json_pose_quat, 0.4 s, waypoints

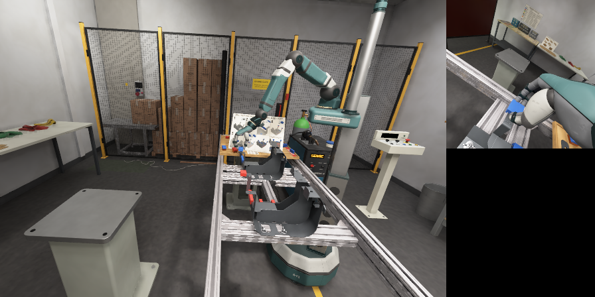R 481 415 145, -9 19 -98, 89 45 1, 23, tips 15 27 124, 21 65 125, 4 65 125. Base. Camera 103 1436 517, 41 -85 -34, -89 -45 5
{"arm": {"position": [0.481, 0.415, 0.145], "rotation": [0.088, -0.521, -0.847, -0.057], "gripper": 0.023, "thumb": [0.015, 0.027, 0.124], "index": [0.021, 0.065, 0.125], "middle": [0.004, 0.065, 0.125]}, "base": [0.000, 0.000, 0.000]}

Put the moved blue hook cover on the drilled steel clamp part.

{"arm": {"position": [0.483, 0.414, 0.136], "rotation": [0.087, -0.521, -0.847, -0.057], "gripper": 0.008, "thumb": [0.017, 0.046, 0.119], "index": [0.021, 0.052, 0.121], "middle": [0.004, 0.058, 0.123]}}
